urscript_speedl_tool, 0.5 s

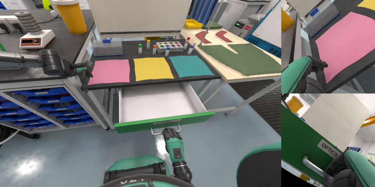R 143 535 144, -9 65 75, -8 -76 65, 4, tips 15 42 123, 17 60 125, 5 62 125, -12 63 121, -28 58 109. L -279 376 367, 0 100 0, 14 0 -99, 96, tips 15 12 123, 21 -106 124, 4 -106 125, -13 -107 122, -28 -104 102. Base. Head -8 42. Camera 1249, 2 78 62, 100 -2 0

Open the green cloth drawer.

speedl(in_tool([0.000, -0.015, -0.019, 0.00, 0.00, 0.00]), a=5) # right
rq_move(255) # right
set_thumb([0.000, 0.000, 0.000]) # right
set_index([0.000, 0.000, 0.000]) # right
set_middle([0.000, 0.000, 0.000]) # right
set_ring([0.000, 0.000, 0.000]) # right
set_little([0.000, 0.000, 0.000]) # right
speedl(in_tool([0.000, 0.000, 0.000, 0.00, 0.00, 0.00]), a=5) # left
rq_move(0) # left
set_thumb([0.000, 0.000, 0.000]) # left
set_index([0.000, 0.000, 0.000]) # left
set_middle([0.000, 0.000, 0.000]) # left
set_ring([0.000, 0.000, 0.000]) # left
set_little([0.000, 0.000, 0.000]) # left
set_base([0.000, 0.000, 0.000])
set_head([0.00, 0.00])
